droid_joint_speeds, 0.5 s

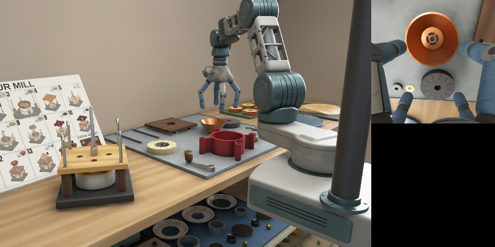R joints 17 10 24 89 -1 67 14, 588 -239 120, -1 1 -100, 75 -66 -1, 114, tips 0 -67 158, 66 0 158, 0 67 157, -67 0 158. Torso joints 586. Base. Camera -265 817 397, 68 -69 -26, -71 -70 0

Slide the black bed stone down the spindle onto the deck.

[0.21, -0.01, 0.50, -0.55, 0.00, 0.05, -0.16, 0.28, 0.000, 0.000, 0.000, 0.000, 0.000, 0.000, 0.000, 0.000, 0.000, 0.000, 0.000, 0.000, 0.000, 0.000, 0.000, 0.000]
